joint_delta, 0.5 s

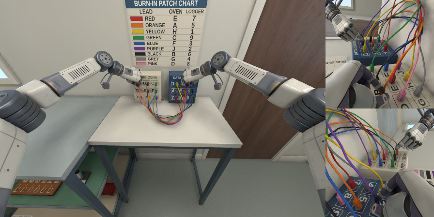R joints 103 33 -90 63 120 -50 -86, 750 -140 156, 70 5 -71, -8 100 0, 0, tips 19 38 124, 17 55 126, 6 44 68, -10 41 60, -22 40 55. L joints 102 33 -88 59 122 -53 -91, 755 147 155, 70 -8 -71, 11 99 0, 0, tips 20 -40 123, 17 -56 125, 6 -45 63, -10 -43 56, -22 -42 51. Torso joints 519. Base. Head 0 34. Camera 131 0 400, 83 0 -56, 0 -100 0

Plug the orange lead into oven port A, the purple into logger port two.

R490482514455509486464500t496503499i500497499m500500502r500500503l501500502 L487472514436510484455500t496495499i500506498m500501502r500500500l501501501 B500500500 E499500
